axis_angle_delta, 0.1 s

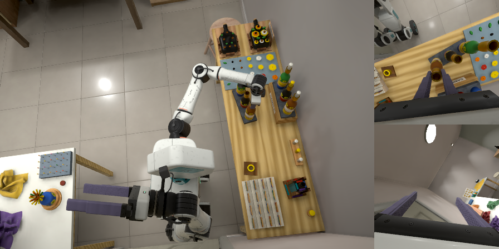R -105 -147 1023, -97 8 24, -20 36 -91, 128. L 447 427 221, 0 0 -100, 11 99 0, 31. Base. Camera 224 -209 1694, -10 33 -94, 99 0 -10

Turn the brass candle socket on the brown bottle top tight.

right position: 0.0 0.0 0.0
left position: 0.0 -0.1 0.0; rotation: -0.02 0.00 -1.00 0.2; gripper: 4.7
base: 0.0 0.0 0.0
